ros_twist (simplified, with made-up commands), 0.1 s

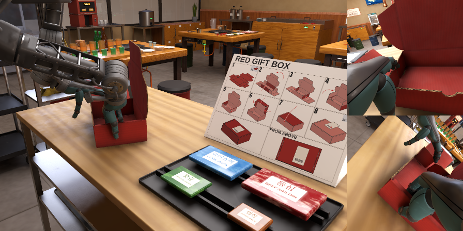R 191 -365 859, 13 -9 -99, -17 98 -11, 3, tips 17 40 123, 22 59 123, 5 57 121, -10 43 53. L 129 -163 870, 31 -30 -90, -86 -49 -12, 96, tips -29 14 106, 19 -126 110, 4 -131 108, -13 -130 105. Base. Camera 156 -1242 1262, 23 90 -37, 97 -25 -1

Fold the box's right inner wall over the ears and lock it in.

right_twist: {linear: {x: 0.001, y: 0.000, z: 0.040}, angular: {x: 0.02, y: -0.05, z: 0.05}}
right_gripper: {position: 0.000}
right_thumb: {thumb_x: 0.000, thumb_y: 0.000, thumb_z: 0.000}
right_index: {index_x: 0.000, index_y: 0.000, index_z: 0.000}
right_middle: {middle_x: 0.000, middle_y: 0.000, middle_z: 0.000}
right_ring: {ring_x: 0.000, ring_y: 0.000, ring_z: 0.000}
left_twist: {linear: {x: -0.054, y: -0.007, z: 0.150}, angular: {x: 0.00, y: 0.00, z: 0.00}}
left_gripper: {position: 0.096}
left_thumb: {thumb_x: 0.010, thumb_y: 0.000, thumb_z: 0.000}
left_index: {index_x: 0.000, index_y: 0.000, index_z: 0.000}
left_middle: {middle_x: 0.000, middle_y: 0.000, middle_z: 0.000}
left_ring: {ring_x: 0.000, ring_y: 0.000, ring_z: 0.000}
cmd_vel: {linear: {x: 0.000, y: 0.000}, angular: {z: 0.00}}
